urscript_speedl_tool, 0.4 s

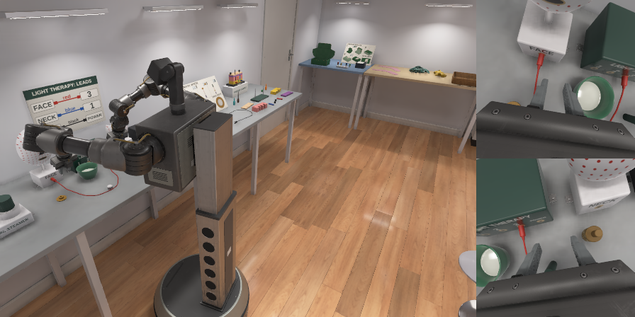R -720 808 1553, -37 90 25, 56 0 83, 58. L -888 810 1288, -39 86 34, 56 -7 83, 30. Base. Camera 909, 1 49 87, 100 -1 0

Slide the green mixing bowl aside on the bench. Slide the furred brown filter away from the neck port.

speedl(in_tool([-0.044, 0.178, -0.022, 0.00, 0.00, 0.00]), a=5) # right
rq_move(121) # right
speedl(in_tool([-0.046, 0.106, -0.008, -0.10, -0.13, -0.05]), a=5) # left
rq_move(184) # left
set_base([0.000, 0.000, 0.000])
